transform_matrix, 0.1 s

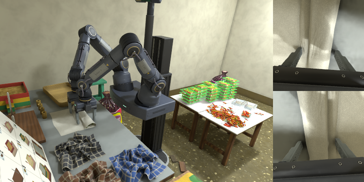R 469 -33 797, -1 0 -100, 100 -4 -1, 85. L 475 99 797, -1 0 -100, -100 5 1, 85. Base. Camera 837 997 1390, -57 -72 -39, -80 59 7
right matrix: 0.041 0.999 -0.007 0.469 0.999 -0.041 0.001 -0.033 0.000 -0.007 -1.000 0.797; gripper: 0.085
left matrix: -0.046 -0.999 -0.005 0.475 -0.999 0.046 -0.003 0.099 0.003 0.005 -1.000 0.797; gripper: 0.085
base: 0.000 0.000 0.000

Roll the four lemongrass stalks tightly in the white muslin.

right matrix: 0.041 0.999 -0.006 0.468 0.999 -0.041 0.001 -0.032 0.001 -0.006 -1.000 0.796
left matrix: -0.046 -0.999 0.004 0.474 -0.999 0.046 0.002 0.099 -0.002 -0.004 -1.000 0.795
